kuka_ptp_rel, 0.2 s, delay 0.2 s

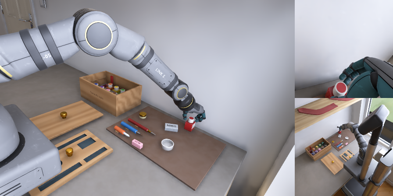R joints 20 63 0 68 2 7 35, 671 -193 64, 30 28 -91, 67 -75 -1, 35, tips 12 16 104, 18 63 105, 4 63 105. Torso joints 574. Base. Camera 47 -443 472, 70 55 -46, 65 -75 9

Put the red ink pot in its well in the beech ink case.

GRIP(23.5)
SET_thumb({thumb_x 0.1, thumb_y 1.4, thumb_z 0.0})
SET_index({index_x 0.0, index_y -1.7, index_z 0.0})
SET_middle({middle_x 0.0, middle_y -2.1, middle_z 0.0})
